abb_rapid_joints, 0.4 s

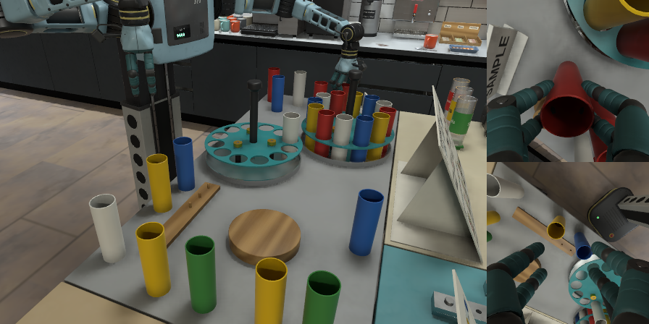R joints 68 102 -48 131 -73 102 74, 310 -369 330, 0 0 -100, -75 66 0, 54, tips 18 -35 131, 19 35 131, -19 35 131, -19 -35 131. L joints 82 67 -97 76 -89 75 -107, 498 456 125, 0 0 -100, -44 -90 0, 29, tips 19 22 130, 19 -23 130, -19 -23 130, -19 22 130. Torso joints 759. Base. Camera 969 -907 593, -50 71 -50, 82 58 0
T_ROB_R: MoveAbsJ [68.1,101.5,-47.8,131.3,-72.7,102.3,74.3], vmax, fine, tool0;
T_ROB_R: g_MoveTo 53.9;
T_ROB_R: Set_thumb [18.4,-35.0,131.2];
T_ROB_R: Set_index [18.6,35.1,130.9];
T_ROB_R: Set_middle [-18.6,34.9,131.1];
T_ROB_R: Set_ring [-18.6,-35.0,130.8];
T_ROB_L: MoveAbsJ [81.9,67.0,-97.2,76.3,-89.5,74.9,-106.9], vmax, fine, tool0;
T_ROB_L: g_MoveTo 29.5;
T_ROB_L: Set_thumb [18.6,22.4,129.7];
T_ROB_L: Set_index [18.6,-23.3,130.1];
T_ROB_L: Set_middle [-18.6,-23.3,130.2];
T_ROB_L: Set_ring [-18.6,22.4,129.9];
Set_torso [758.7];
Set_base [0.0,0.0,0.0];

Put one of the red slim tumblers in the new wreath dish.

T_ROB_R: MoveAbsJ [68.1,101.7,-47.9,131.4,-72.7,102.3,74.3], vmax, fine, tool0;
T_ROB_R: g_MoveTo 53.7;
T_ROB_R: Set_thumb [18.3,-35.3,131.5];
T_ROB_R: Set_index [18.6,34.9,130.9];
T_ROB_R: Set_middle [-18.6,34.6,130.9];
T_ROB_R: Set_ring [-18.6,-34.4,130.7];
T_ROB_L: MoveAbsJ [84.8,68.3,-95.8,78.3,-89.6,79.0,-106.3], vmax, fine, tool0;
T_ROB_L: g_MoveTo 15.3;
T_ROB_L: Set_thumb [18.8,11.6,126.8];
T_ROB_L: Set_index [18.6,-3.3,123.1];
T_ROB_L: Set_middle [-18.6,-3.2,123.2];
T_ROB_L: Set_ring [-18.6,3.4,123.0];
Set_base [-0.1,0.1,0.0];
